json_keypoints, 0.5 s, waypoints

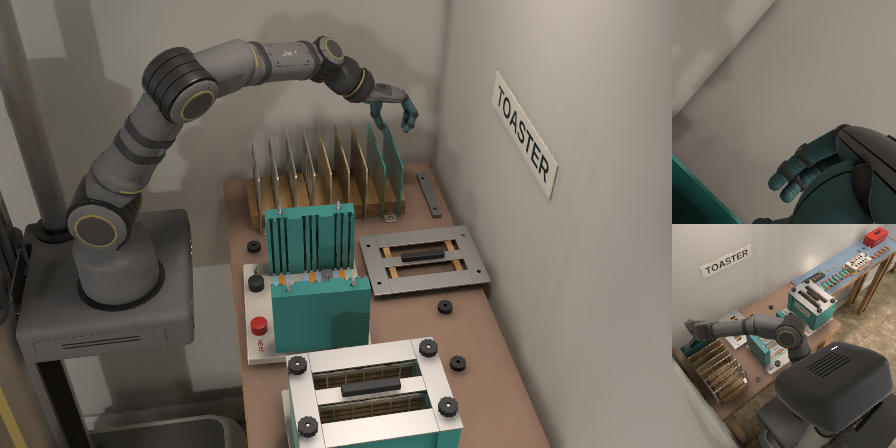R 584 201 172, 21 0 -98, 98 0 21, 24, tips 13 21 104, 18 57 106, 4 57 106. Base. Camera 268 -1018 1009, 12 75 -65, 99 -16 0
{"arm": {"points": [559.2, 201.0, 289.7, 562.5, 200.7, 167.8, 605.3, 200.7, 176.7], "thumb": [12.5, 21.0, 104.5], "index": [17.8, 57.1, 105.8], "middle": [3.5, 57.4, 105.7]}, "base": [0.0, 0.0, 0.000]}

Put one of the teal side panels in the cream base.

{"arm": {"points": [558.0, 204.9, 269.8, 566.1, 204.5, 148.8, 599.5, 204.6, 155.9], "thumb": [13.1, 27.8, 103.8], "index": [17.8, 51.0, 105.1], "middle": [3.5, 53.3, 105.3]}, "base": [0.0, 0.1, 0.000]}
